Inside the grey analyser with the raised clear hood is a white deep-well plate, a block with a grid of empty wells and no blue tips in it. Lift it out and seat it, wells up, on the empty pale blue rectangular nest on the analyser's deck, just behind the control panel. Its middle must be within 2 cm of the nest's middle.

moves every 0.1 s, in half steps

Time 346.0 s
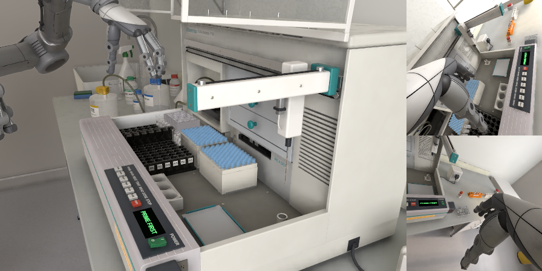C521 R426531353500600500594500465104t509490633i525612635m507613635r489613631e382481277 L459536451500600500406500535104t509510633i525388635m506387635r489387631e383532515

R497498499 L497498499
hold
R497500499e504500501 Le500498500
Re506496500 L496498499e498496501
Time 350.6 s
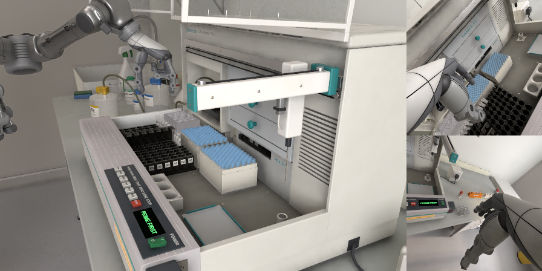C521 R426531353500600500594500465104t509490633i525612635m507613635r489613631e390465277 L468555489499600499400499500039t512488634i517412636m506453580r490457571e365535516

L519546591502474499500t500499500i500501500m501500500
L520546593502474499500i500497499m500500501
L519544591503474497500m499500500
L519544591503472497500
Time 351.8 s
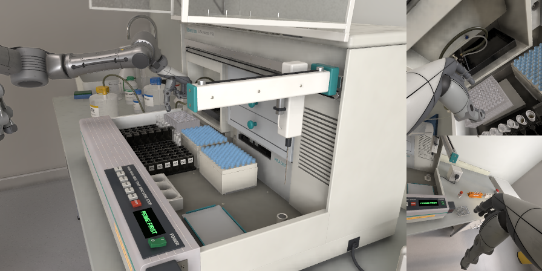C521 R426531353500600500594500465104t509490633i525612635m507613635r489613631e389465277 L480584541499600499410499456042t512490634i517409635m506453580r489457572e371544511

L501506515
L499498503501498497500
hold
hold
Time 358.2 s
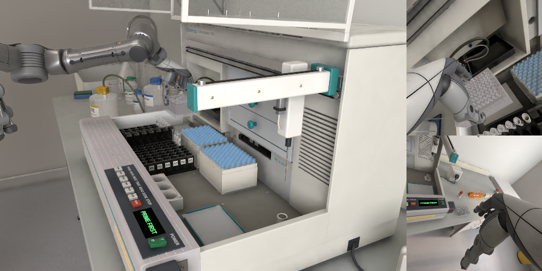C521 R426531353500600500594500465104t509490633i525612635m507613635r489613631e389465277 L480577538500600500411500455052t511494634i516400636m507452567r489453560e370541512

L500488477t501477498
L504484456t501477499
L506478439t501477499
L509474423t501477499
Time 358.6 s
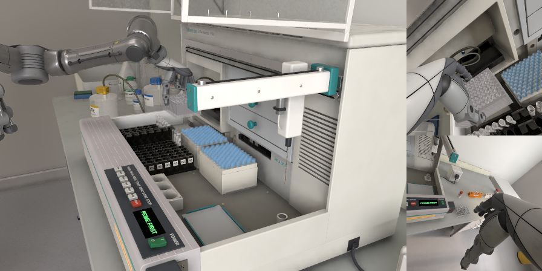C521 R426531353500600500594500465104t509490633i525612635m507613635r489613631e389465277 L481574528501600500411501455052t511494634i516401636m507452567r489453560e370542512

L511470411500502500500t501477499
L513470404t501476499
L511474400500502500500t501477498
L511478400t501477498
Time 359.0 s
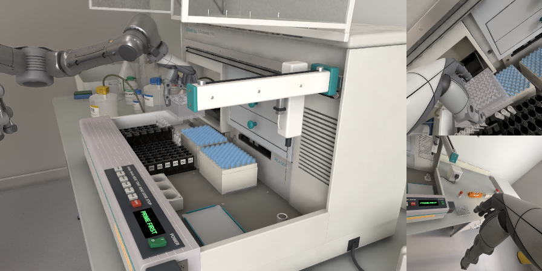C521 R426531353500600500594500465104t509490633i525612635m507613635r489613631e389465277 L484569506501600501410501456052t511494634i516401636m507452567r489453560e375543509

L513482400499502498500t501477498
L513486400t501477499
L513490398t501477499e544506476
L513492398500502500500t501477499
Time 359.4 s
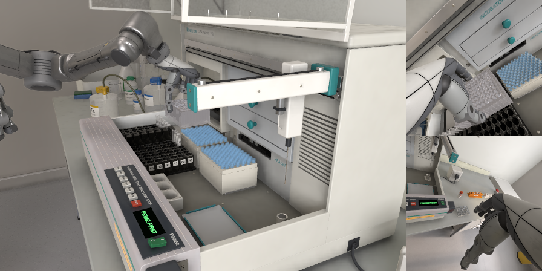C521 R426531353500600500594500465104t509490633i525612635m507613635r489613631e390465277 L488567484502600501410502457052t511494634i516401636m507452567r489453560e384545505

L511494399t501477499
L511498400499502498500t501477499
L513498400t501477499
L513502398t501477499
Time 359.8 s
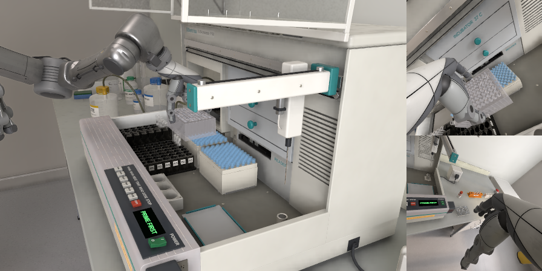C521 R426531353500600500594500465104t509490633i525612635m507613635r489613631e390465277 L491567462503600502410503457052t511494634i516401636m507452567r489453560e394549497

L513504398500502500500t501477498
L511508400t501477498
L511512400499502498500t501477499
L512516402t501477499
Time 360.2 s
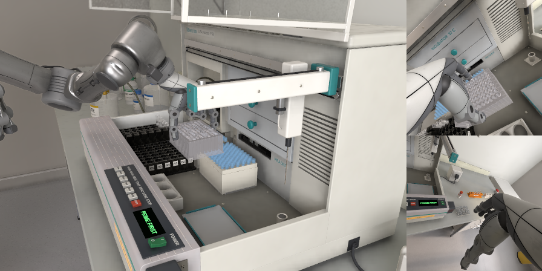C521 R426531353500600500594500465104t509490633i525612635m507613635r489613631e390465278 L494570440503600502409504458052t511494634i516401636m507452567r489453560e405554484

L514518402499502498500t501477499e543518436
L515524404t501477499e540516435
L515530405500502500500t501477499e535518432
L515538410t501477499e530520430
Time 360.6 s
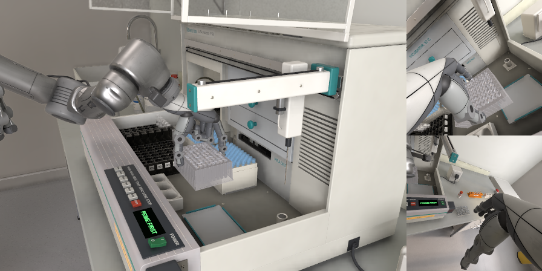C521 R426531353500600500594500465104t509490633i525612635m507613635r489613631e390465278 L498577419503600502409504459052t511494634i516401636m507452567r489453560e414558470

L517546416t501477498e523522433
L516548424t501477498e518520436
L514544438t501477498e513516447
L509538454t501477499e507512459
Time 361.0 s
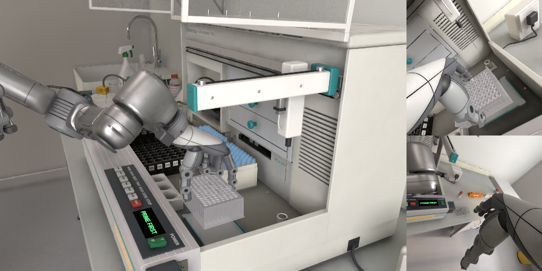C521 R426531353500600500594500465104t509490633i525612635m507613635r489613631e390465278 L502588404503600502409504459052t511494634i516401636m507452567r489453560e418562456

L506530475t501477499e501510474
L500520489t501477499e500506487
L497506497t501477499
L497498499t501477499
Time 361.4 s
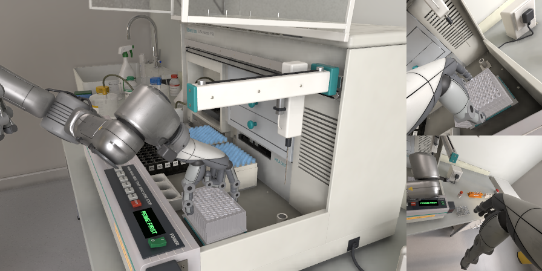C521 R426531353500600500594500465104t509490633i525612635m507613635r489613631e390465278 L503592402503600502409504459052t511494634i516401636m507452567r489453560e417564453

Lt501477499
Lt501477499
L499496498t501477498
L501500496t501477498
L502502495500498500500t501477499
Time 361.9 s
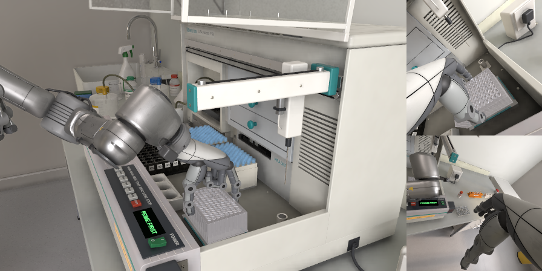C521 R426531353500600500594500465104t509490633i525612635m507613635r489613631e390465278 L503592401503600502409504459052t511494634i516401636m507452567r489453560e417564453

L501502497t501477499
L497502499t501477499
L493506498t501477499
L493504498t501477499
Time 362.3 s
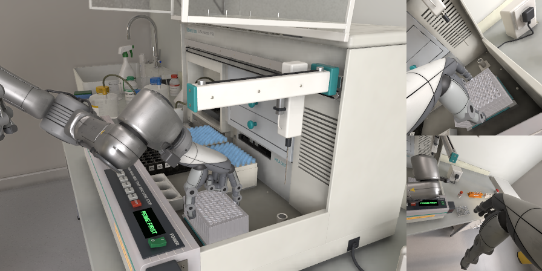C521 R426531353500600500594500465104t509490633i525612635m507613635r489613631e390465278 L504594401503600502409504459052t511494634i516401636m507452567r489453560e417564452

L493500498t501477498
L495498498t501477498
L497500497499500503500t501477499
L497500499498500505500t500477499i501525500
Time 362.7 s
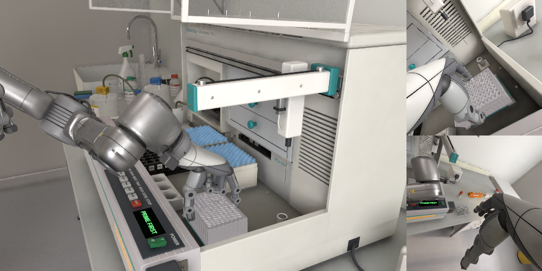C521 R426531353500600500594500465104t509490633i525612635m507613635r489613631e390465278 L503595401503600501409503459052t511494634i516400636m507452567r489453560e417565452

L500500500496500506500t500478499
L500500500498500505500t500478499
Lt500477498
Lt500477498
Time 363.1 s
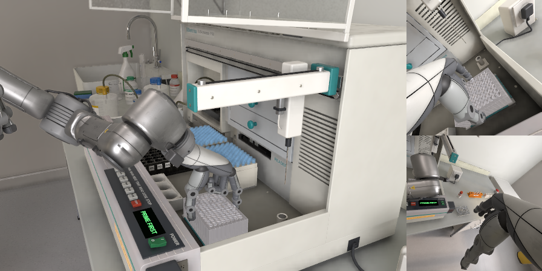C521 R426531353500600500594500465104t509490633i525612635m507613635r489613631e390465278 L504595401499600500409499459052t511494634i516400636m507452567r489453560e418564451

Lt500477498
Lt500477499
Lt500489500i500513501
Lt500500501i500501500
Lt500501500i500499500
hold
Li500499500
Lt500501500
Lt499505500i500496501m500500501
Lt499508500i500495500m500501506r500502505
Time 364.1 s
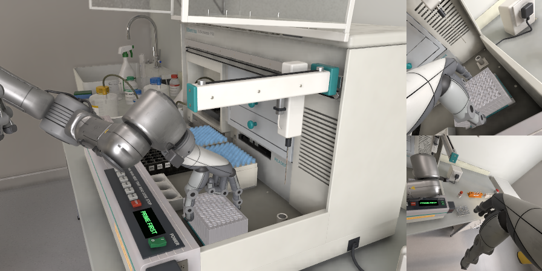C521 R426531353500600500594500465104t509490633i525612635m507613635r489613631e390465278 L504596401499600500409499459060t510499634i516395636m507452568r489454560e418564451

Lt499505500i500497500m500502508r500503507
Lm500502508r500503507
L497490499i500502500m500500506r500501506
L497478499m500499504
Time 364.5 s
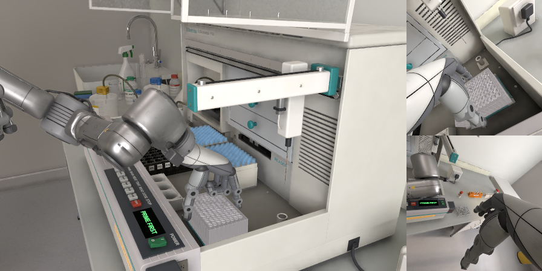C521 R426531353500600500594500465104t509490633i525612635m507613635r489613631e390465278 L504595401499600500409499459063t510503634i516394636m507453578r489457570e418564451

L496460499m500499503
L492444503
L481436511r500500501
L464436523e501484527
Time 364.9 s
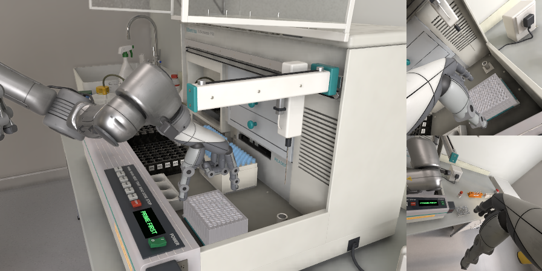C521 R426531353500600500594500465104t509490633i525612635m507613635r489613631e390465278 L501583403499600499409499459063t510503634i516395636m507453580r489457571e419561453

L456444531e496488536
L454454531
L461468527
L471476519
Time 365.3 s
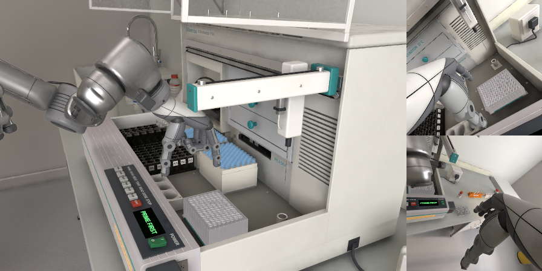C521 R426531353500600500594500465104t509490633i525612635m507613635r489613631e390465278 L492574409500600499409500459063t510503634i516395636m507453580r489457571e417560460

L481486511
hold
hold
hold
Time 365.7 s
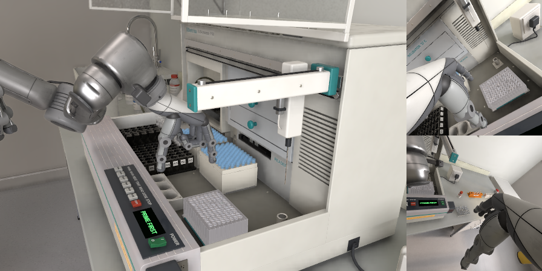C521 R426531353500600500594500465104t509490633i525612635m507613635r489613631e390465278 L491573410499600500409499459063t510503634i516395636m507453580r489457571e416560462

hold
hold
hold
hold
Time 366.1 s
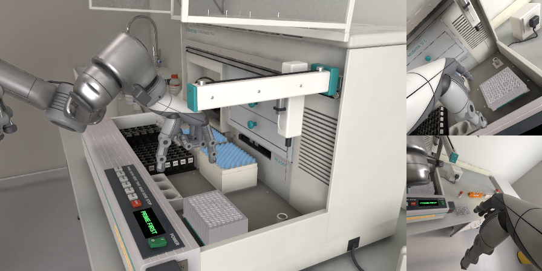C521 R426531353500600500594500465104t509490633i525612635m507613635r489613631e390465278 L491573410499600500409499459063t510503634i516395636m507453580r489457571e416560462

hold
hold
hold
hold
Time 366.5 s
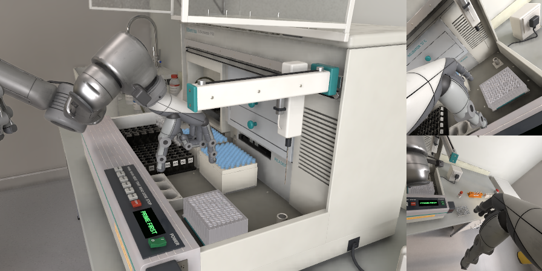C521 R426531353500600500594500465104t509490633i525612635m507613635r489613631e390465278 L491573410499600500409499459063t510503634i516395636m507453580r489457571e416560462

done
